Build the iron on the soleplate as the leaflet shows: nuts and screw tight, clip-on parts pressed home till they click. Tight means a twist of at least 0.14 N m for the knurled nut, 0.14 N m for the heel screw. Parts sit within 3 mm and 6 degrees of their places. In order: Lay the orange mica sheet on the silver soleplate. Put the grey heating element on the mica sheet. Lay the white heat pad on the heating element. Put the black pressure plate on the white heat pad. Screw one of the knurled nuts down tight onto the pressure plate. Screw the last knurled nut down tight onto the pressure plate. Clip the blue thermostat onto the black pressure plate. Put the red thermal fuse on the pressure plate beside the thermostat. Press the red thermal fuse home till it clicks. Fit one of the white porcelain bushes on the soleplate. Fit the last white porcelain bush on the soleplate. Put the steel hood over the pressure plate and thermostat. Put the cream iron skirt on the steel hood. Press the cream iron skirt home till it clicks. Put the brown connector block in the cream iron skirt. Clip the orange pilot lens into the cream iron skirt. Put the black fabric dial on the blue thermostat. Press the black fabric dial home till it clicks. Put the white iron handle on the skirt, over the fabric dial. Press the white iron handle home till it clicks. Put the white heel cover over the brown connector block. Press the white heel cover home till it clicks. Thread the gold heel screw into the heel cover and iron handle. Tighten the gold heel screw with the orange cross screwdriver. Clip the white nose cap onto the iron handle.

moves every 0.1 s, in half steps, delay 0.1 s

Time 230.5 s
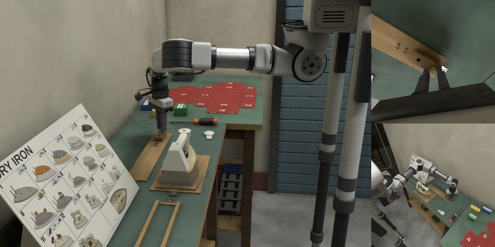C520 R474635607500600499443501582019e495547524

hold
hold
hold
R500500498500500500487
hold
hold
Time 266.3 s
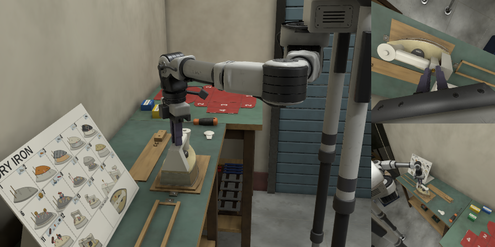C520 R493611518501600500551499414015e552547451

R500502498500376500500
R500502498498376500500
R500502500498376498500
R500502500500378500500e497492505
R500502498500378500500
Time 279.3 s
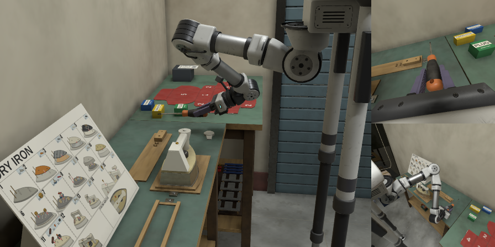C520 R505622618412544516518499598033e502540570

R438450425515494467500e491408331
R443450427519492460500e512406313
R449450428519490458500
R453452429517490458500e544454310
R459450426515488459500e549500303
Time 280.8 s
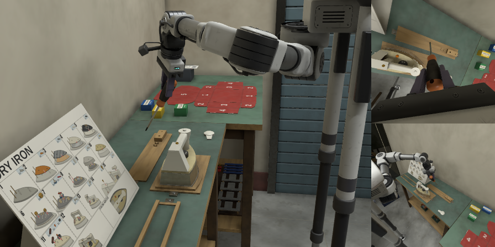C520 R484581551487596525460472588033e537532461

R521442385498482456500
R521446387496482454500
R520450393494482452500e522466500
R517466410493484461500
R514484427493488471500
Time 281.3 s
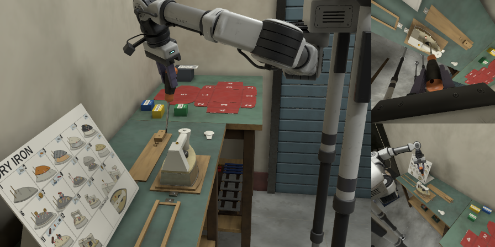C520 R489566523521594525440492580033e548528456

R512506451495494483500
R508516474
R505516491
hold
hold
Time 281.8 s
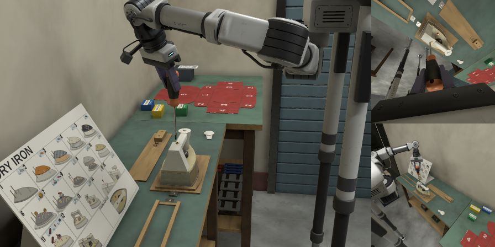C520 R492568515530592524437500577033e551528455

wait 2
R501506508
R503512516500498500500
R503514516
R502512510
R500510502
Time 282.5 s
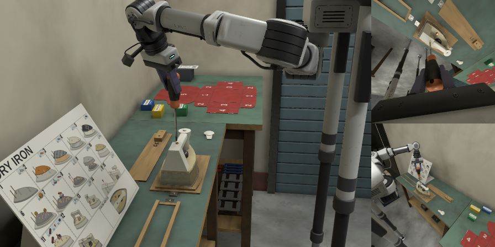C520 R492570517529593524436501577033e550528455

R500510500
R500512500
R500514500
hold
R500516500
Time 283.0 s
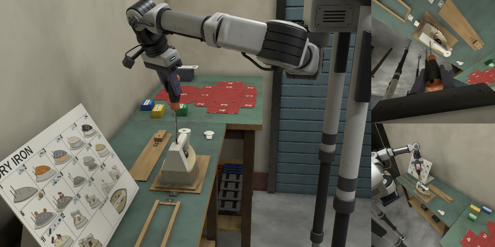C520 R492571517529593524436500577033e550529455

hold
hold
R500516502500516498500
R500512500500532500500
R500512500500540500500
R500512500500542500500e476494514
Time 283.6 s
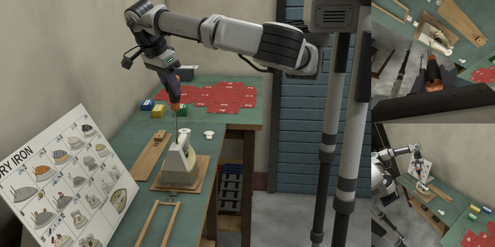C520 R492572517532592521444500583033e548530456

R500512502498542500500e483478517
R500510502498540500500e482484515
R500510500500540500500e480498512
R500512500500542500500e479504510
R500512500500542500500e486484515
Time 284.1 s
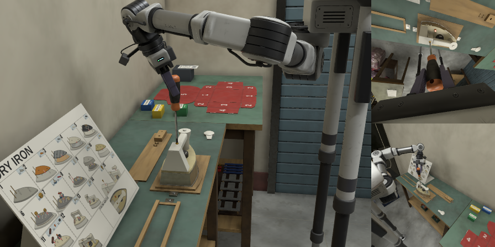C520 R492572518538592509477500597033e543527460

R500512500500542500500e490478514
R500512500500540500500
R500512500500542500500
R500512500500542500500e489500508
R500512500500542500500e498480511
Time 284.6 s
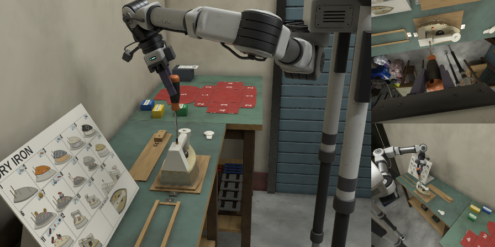C520 R492572518538592495513500599033e539524463

R500512500500540502500e498480511
R500510500500540500500e495494505
R500510500502542500500e492506503
R500510500502542500500e492510501
R500510502502542500500
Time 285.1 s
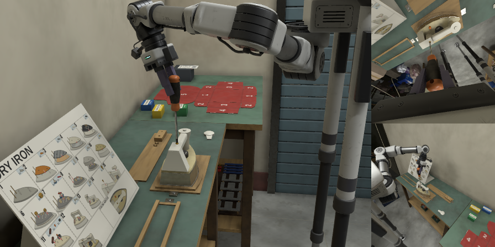C520 R492572518534592482547500589033e537521466

R500510502502542500500e501490504
R500510502502542500500e507476507
R500510500502540500500e507484503
R500510500502532500500
R498500500500498500500
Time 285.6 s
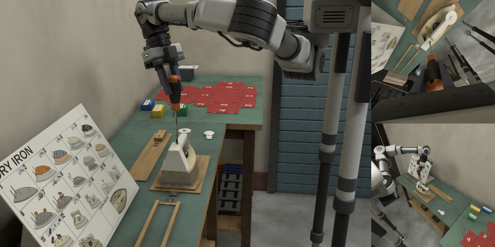C520 R492572518527592472572500569033e537518467

hold
hold
hold
hold
R498494500
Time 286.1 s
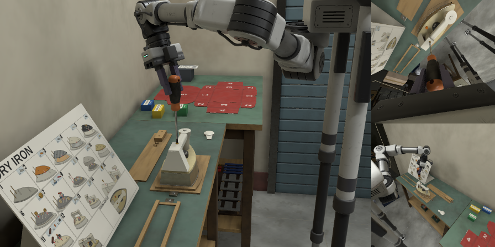C520 R492572518528592472572500570033e537518468

R498486500
R500480500
R502480502
R503480516500500502500
R502482534501498506500
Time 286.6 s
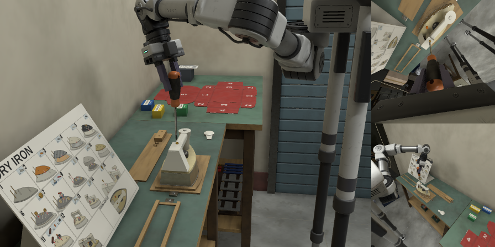C520 R492569518527592472572500570033e538516468

R503502562504494522500
R503528587509488539500
R504550605512486547500e478526502
R503558613514486546500e459540507
R500562618516486544500e438556519
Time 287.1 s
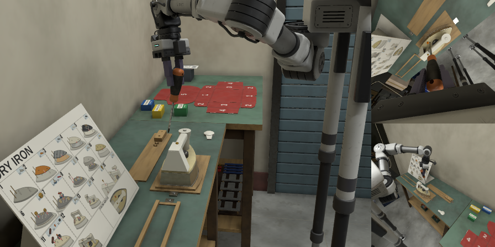C520 R493572535507597478565513575033e535515470

R500560618518486544500e435544536
R502560617520486543500e437526549
R502558615519486541500e431528561
R504558615519486541500e422542574
R507558612521488541500e424536590
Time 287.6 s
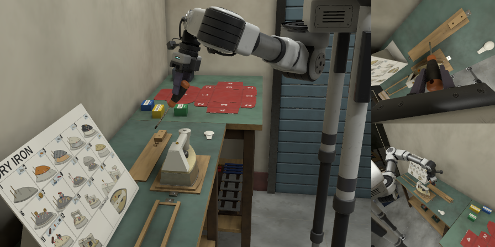C520 R493587564471595490548523585033e519525480

R510556608524488543500e431526605
R514554603524488543500
R519556598523490541500
R522554592525490540500e451524642
R525554587527490540500e461534649
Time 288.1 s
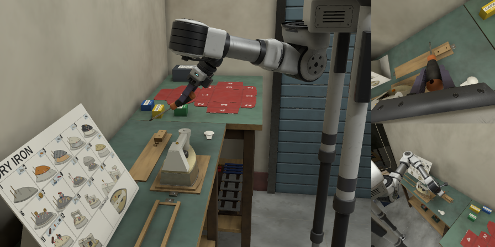C520 R496602592439579503530520593033e501533508

R531552584527490540500e473534663
R534552581530492542500e495522684
R538548579530494542500e520510697
R542546576524496530500e535510679
R545548575515498516500e541532645
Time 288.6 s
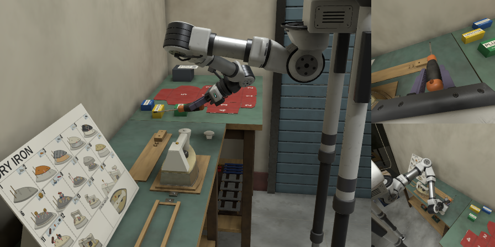C520 R504615613415550514519505598033e497539552

R545550575e534554604
R543550574502500502500e533560584
R538550565
R533550551
R522548531
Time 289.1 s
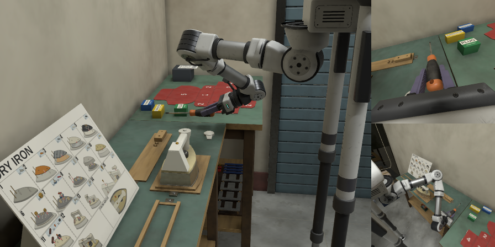C520 R515628631411542516517499599033e506551580

R513542514
R505526503
hold
hold
hold
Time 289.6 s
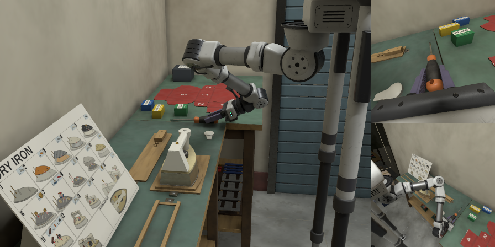C520 R518636636411543516518499598033e509558585

hold
R498508500
R496514501500500498515
R496512501
R498504500
hold
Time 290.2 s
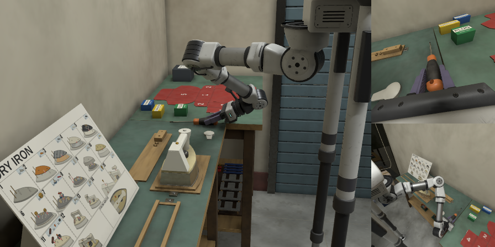C520 R517638636412544516517499598033e509559585

hold
hold
hold
hold
hold
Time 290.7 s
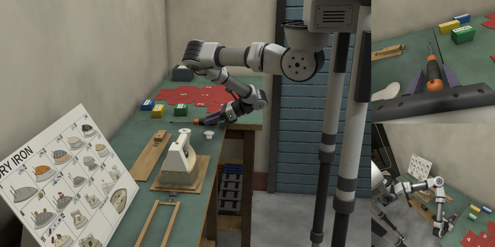C520 R517639636411544516518499598048e509559585

R500476500
R500452500498504498500
R501440504496518487500
R503444504491536473500
R503458491488546466500e458398396
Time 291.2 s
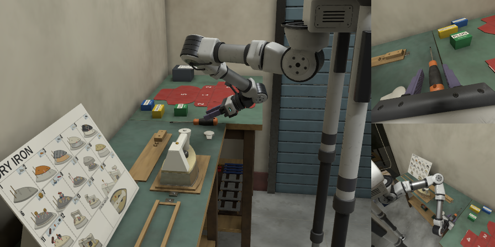C520 R518631636414547520522500597048e507552582

R504474479484550464500e465404382
R506490475482550465500e475424378
R506500477478550467500e476458372
R505508473475550470500e478486372
R505510471473550472500e486492385
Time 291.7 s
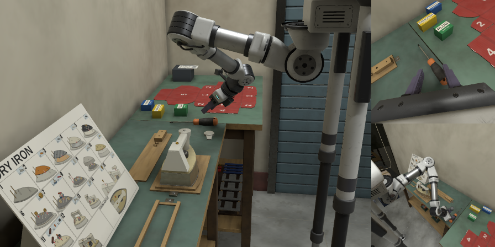C520 R519625632446573541561501580048e499532553

R504510467471550473500e495492403
R504510463469550475500e504492426
R503510461468550479500e503494445
R501512461467550483500e500508464
R501512461463550486500e500504488
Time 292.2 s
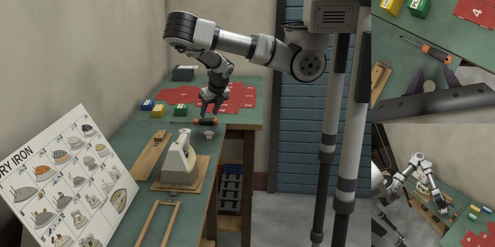C520 R520627623482592535589500546048e498530530

R501514461461550488500
R500512465462548492500
R500512467465544496500
R499518470475532498500
R497526470484520501500
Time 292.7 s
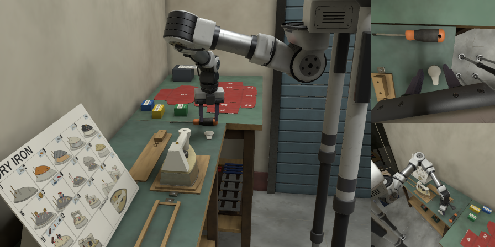C520 R520630614500600508600500506048e498529532

R496528476
R498524488
R499516496500500500500
hold
hold
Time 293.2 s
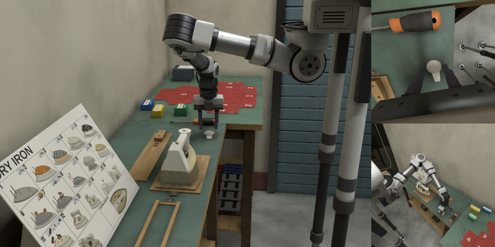C520 R519636609500600501600500497048e497532534

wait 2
R502516498500500498500
R504530497
R504532497498498498500
R502522500
hold
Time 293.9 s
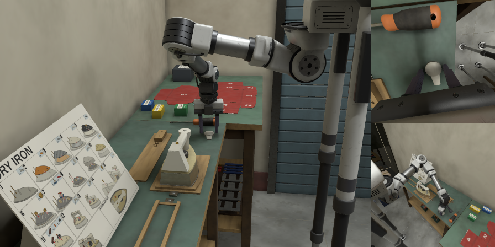C520 R520641609501600500600499497048e496535535

R500504500
hold
R500500500500500500479
R500500500
hold
hold
